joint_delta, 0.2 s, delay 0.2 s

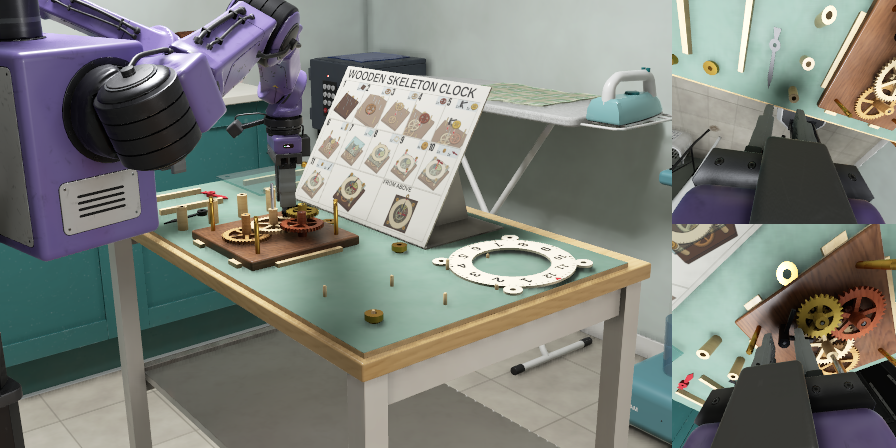R joints 112 -16 37 55 -11 -74 100, 562 64 72, 0 1 -100, -56 -83 -1, 30. L joints 142 48 32 119 -45 -76 67, 440 240 131, 0 0 -100, -5 -100 0, 30. Torso joints 754. Base. Camera -486 -1072 501, 69 66 -30, 69 -73 -2

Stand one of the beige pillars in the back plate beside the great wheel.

R558518518527530462511500 L499486511478524489492504 B500500500
